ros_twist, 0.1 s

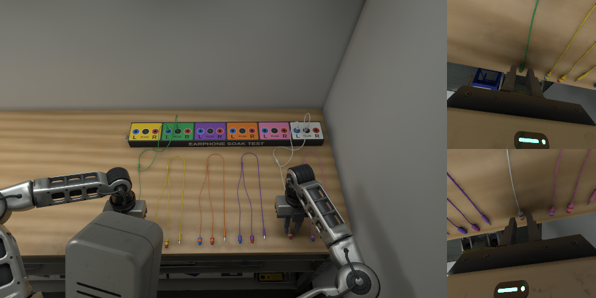R 375 -399 35, -35 -3 -94, 7 -100 0, 22. L 339 91 34, -35 -1 -94, 4 -100 0, 22. Base. Camera 15 -197 977, 57 2 -82, 4 -100 1

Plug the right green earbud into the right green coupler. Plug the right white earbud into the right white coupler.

right_twist: {linear: {x: 0.008, y: 0.004, z: -0.056}, angular: {x: -0.01, y: 0.16, z: -0.04}}
right_gripper: {position: 0.020}
left_twist: {linear: {x: -0.006, y: -0.002, z: -0.055}, angular: {x: 0.01, y: 0.17, z: -0.01}}
left_gripper: {position: 0.022}
cmd_vel: {linear: {x: 0.000, y: 0.000}, angular: {z: 0.00}}
